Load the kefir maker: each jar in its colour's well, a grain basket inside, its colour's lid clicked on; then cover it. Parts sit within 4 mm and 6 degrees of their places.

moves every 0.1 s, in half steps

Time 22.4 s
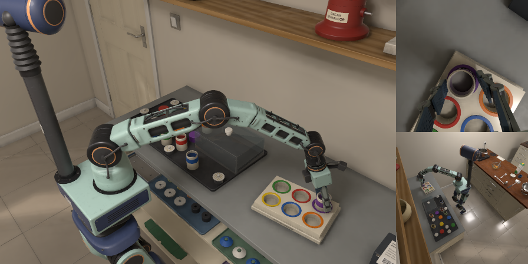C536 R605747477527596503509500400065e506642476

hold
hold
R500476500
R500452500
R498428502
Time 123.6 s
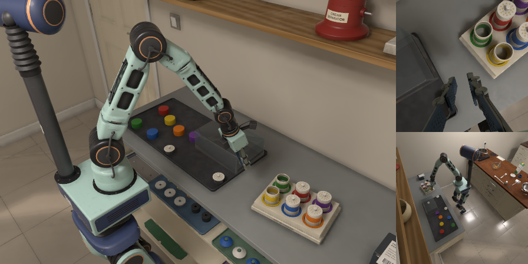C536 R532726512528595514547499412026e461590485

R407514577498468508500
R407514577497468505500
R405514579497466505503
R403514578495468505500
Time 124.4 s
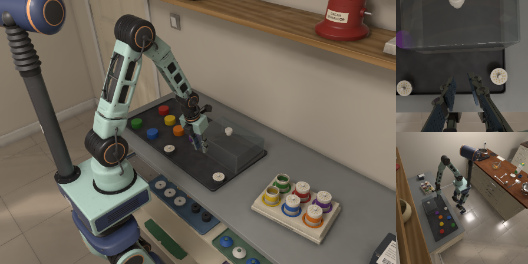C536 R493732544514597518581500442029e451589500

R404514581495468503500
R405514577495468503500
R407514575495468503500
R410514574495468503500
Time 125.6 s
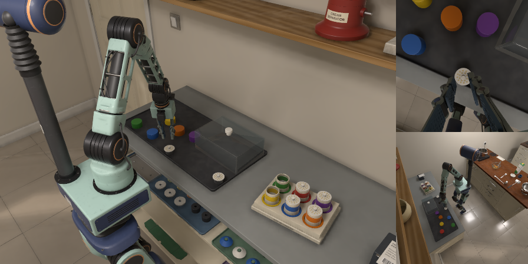C536 R456738576503599514599500483029e440595519

R500514500
R500530500
R500546500
R500552500
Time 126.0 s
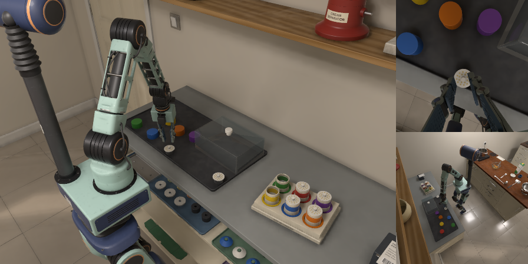C536 R456744576503599513599500483029e442599524

R500544500
R500532500
R500516500
hold
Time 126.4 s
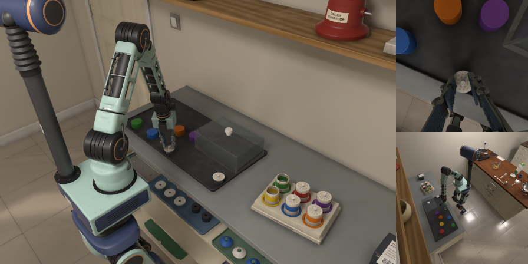C536 R455751576503599514599500483029e443603529

hold
R500500500500500500471
hold
hold
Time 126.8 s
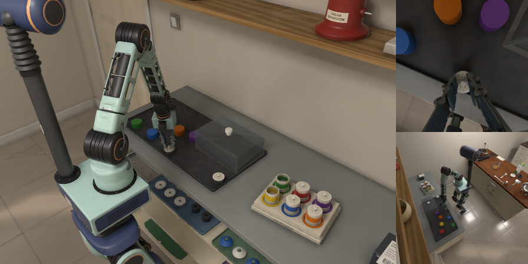C536 R456751576503599514599500483018e443603529

hold
hold
hold
hold
hold
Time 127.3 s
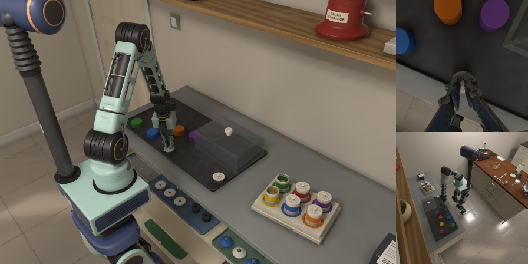C536 R456751576503599514599500483010e443603529

R500480498
R505456497500502500500
R521438486500506500500
R542432474500512502500
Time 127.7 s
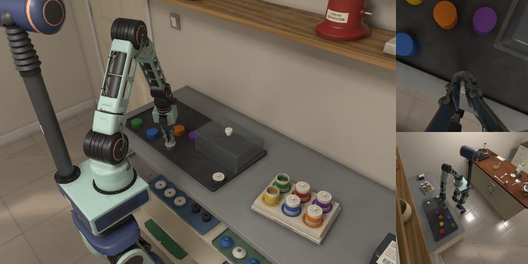C536 R459741574503599514598500480010e442598522

R569440461500520502500
R590454449500524500500
R597462442498526500500
R598464440498528500500
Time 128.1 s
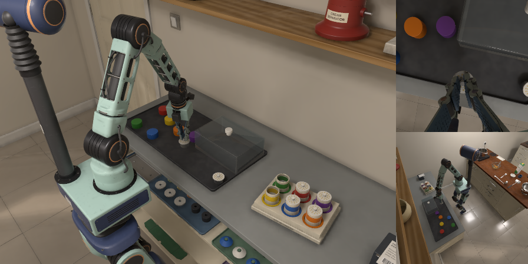C536 R478730562505599513593500462010e446591509

R599462442498528500500e509486463
R599462442500528500500
R599466442500528498500
R600472440498530498500
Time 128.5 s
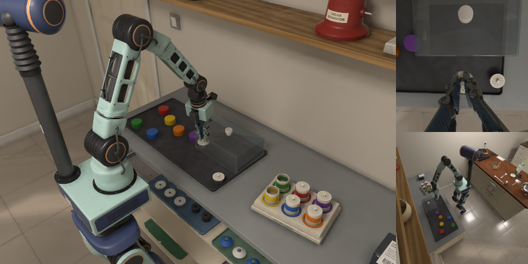C536 R499723549508599512582501443010e449589501

R602478441498530500500
R602484439498528500500
R604490439500528500500
R602494441500530498500
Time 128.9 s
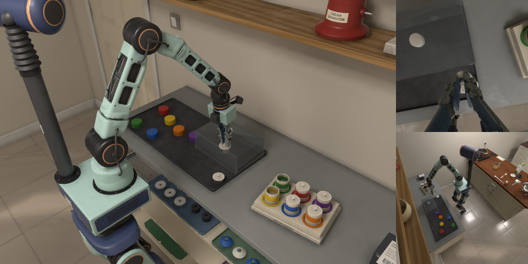C536 R522719536509599510568501426010e457591498

R602498439500530498500
R602502439500530498500
R602508439498528498500
R602510439498528498500
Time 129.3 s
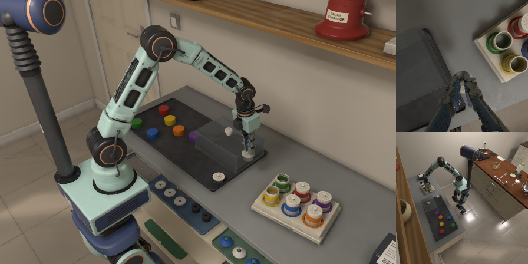C536 R544720522511599507550500413010e468597497

R602512439500530498500
R602512439500530498500
R595514444500526498500
R586512450500524498500
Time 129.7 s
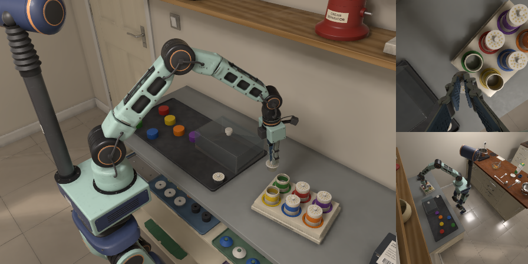C536 R566723509512599504530500405010e481607495

R565510462500518498500
R542506474500512498500
R519502487498506498500
hold
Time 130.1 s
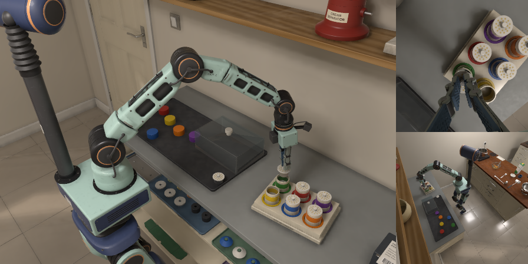C536 R574724504513599503522500402010e487613494

R500500502500500500500
hold
hold
R500516500
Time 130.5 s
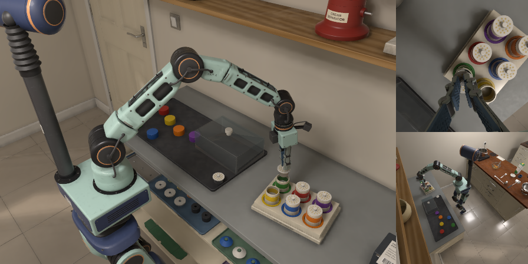C536 R574725504513599503522500402010e487613494

R500532500
R502538500
R500538500
R500536500
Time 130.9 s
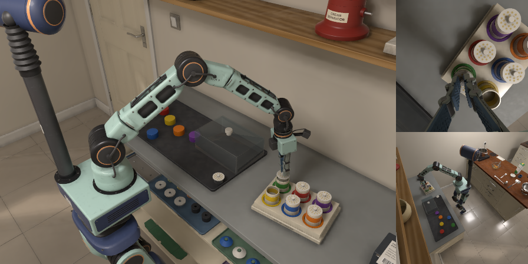C536 R574733504513599503522500402010e490617494

R500530500
R498518500
hold
hold
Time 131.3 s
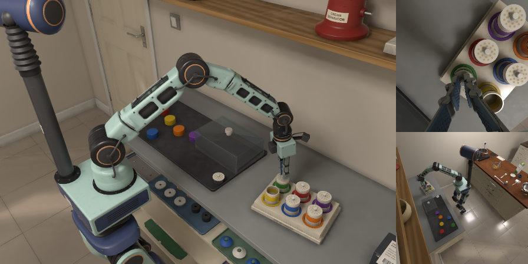C536 R574736504513599503522500402010e491618495

R500502500500500500515
hold
hold
hold
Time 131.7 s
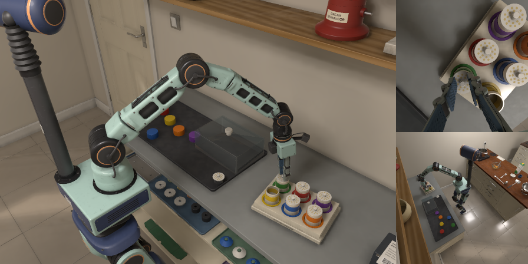C536 R574736504513599503522500402026e491618495

hold
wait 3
R500480500
R491462502500498500500
R459462512500492500500
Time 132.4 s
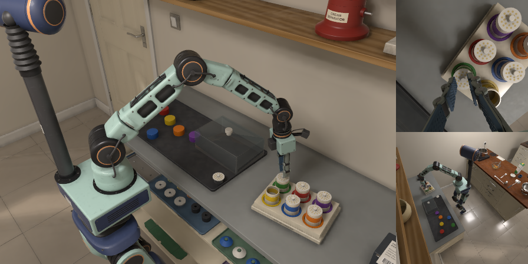C536 R572731504514599503523500403026e489616494

R425478526500486500500
R402496533500482500500
R393510536500482500503
R387516536500480502500
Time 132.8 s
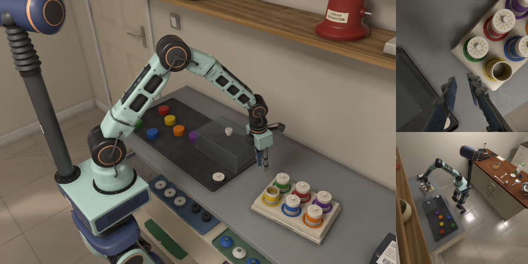C536 R550731512514599505536500407028e478604495

R387518536500480502500
R389520537500480502500
R391520537500480502500
R395518534500482502500
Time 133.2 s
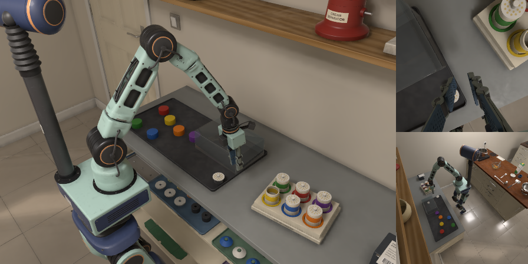C536 R525735520513599507550500414029e467596497

R406516530500484502500
R428512522500486502500
R454508515500490502500
R476504507
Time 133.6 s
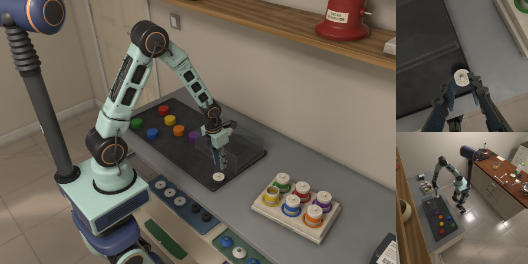C536 R512737524512599508558500418029e461594498

hold
hold
hold
R500516500
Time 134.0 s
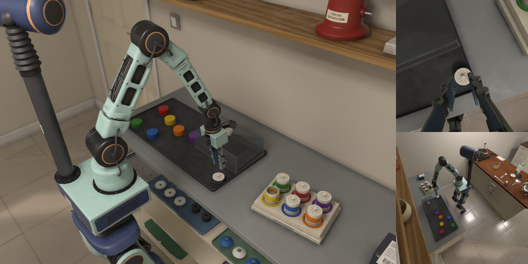C536 R511738525511599508558500418029e461593499

R500532500
R500546500
R500552500
R498546500
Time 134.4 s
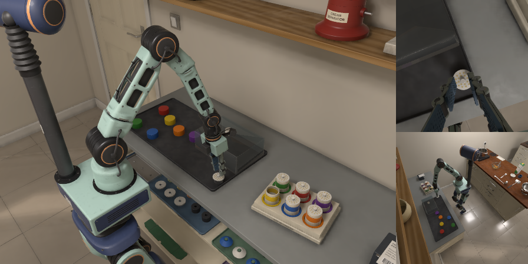C536 R511748525511599508558500418029e468599502

R498534502
R500516500
hold
hold
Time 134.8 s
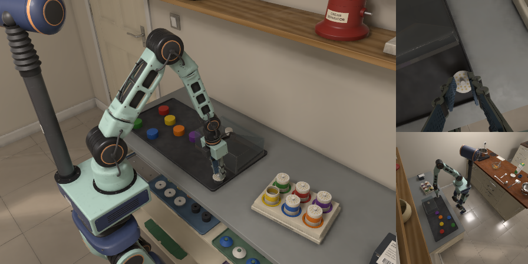C536 R511751525511599508558500418029e471602503

R500500500500500500471
hold
hold
hold
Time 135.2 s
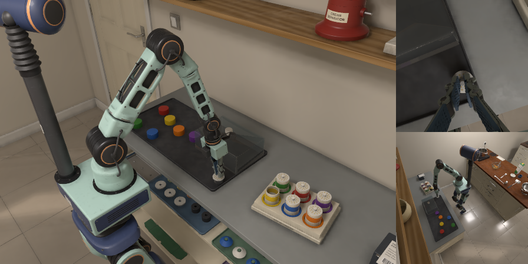C536 R511751525511599508558500418011e471602503

hold
hold
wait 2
R502480498
R509460494500502500500
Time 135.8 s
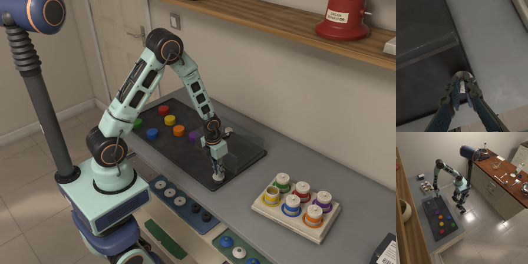C536 R511750525511599508558500418011e470601502

R531450476500510500500
R558448456500518500500
R576448444500524500500
R584448437500526500500
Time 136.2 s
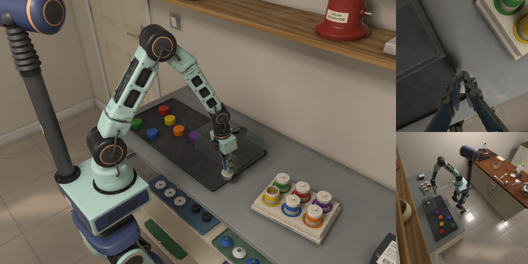C536 R523738516512599507547500412011e467596496

R584450437500524500500
R586450436500526500500e509502487
R589456434498528500500e518510491
R588466436498526500500e529516489
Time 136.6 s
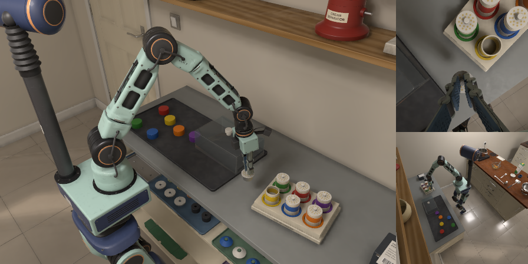C536 R541727502512599504529500404011e470597491

R586478436498524498500
R579490442500524498500
R560496455500518498500
R540500471500512498500
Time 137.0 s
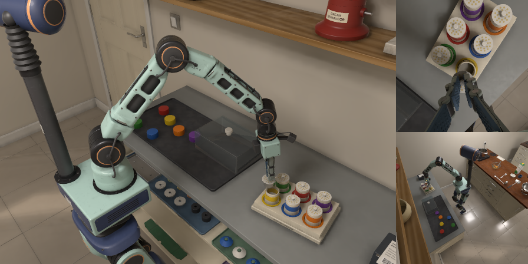C536 R558724489513599502512500401011e478602489

R519500485
R505500497
hold
hold
